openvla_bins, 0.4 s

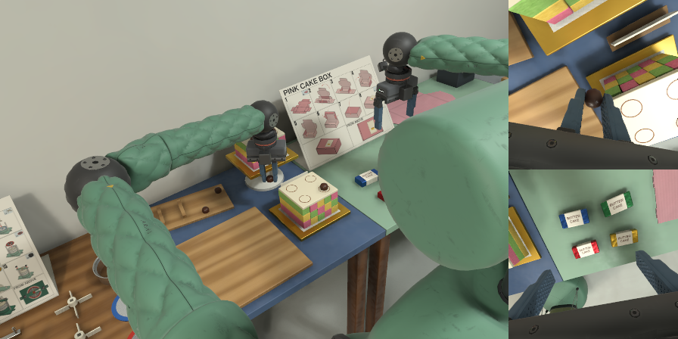R 412 -150 1199, 12 81 58, 88 -36 31, 110. L 47 24 1230, 12 81 58, 98 -1 -19, 23. Camera 1642, -12 -81 -58

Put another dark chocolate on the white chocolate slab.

128 128 128 128 128 128 254 198 113 126 129 128 128 50
